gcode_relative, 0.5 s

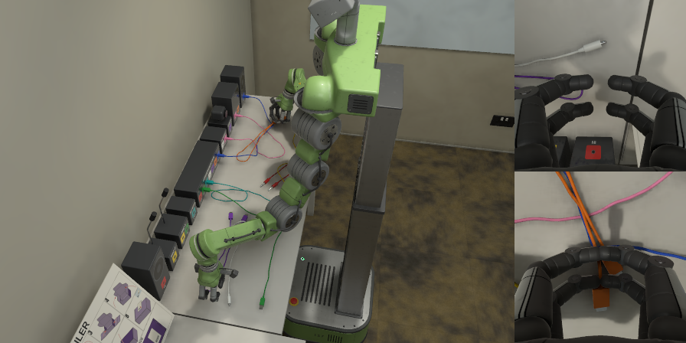R 347 -459 881, 35 15 -92, 67 -73 13, 0, tips 18 -5 131, 18 5 131, -18 7 130, -18 -8 129. L 350 526 925, 0 0 -100, 0 100 0, 14, tips 19 15 130, 18 -15 130, -18 -16 130, -18 15 130. Base. Camera -31 1261 2249, 20 -69 -70, -97 -24 -4

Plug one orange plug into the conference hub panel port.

T1 G91 G1 X47.4 Y-22.8 Z39.7 A-0.1 B0.1 C5.3 S0.0
T2 G91 G1 X0.0 Y0.0 Z0.0 A0.0 B0.0 C0.0 S14.3
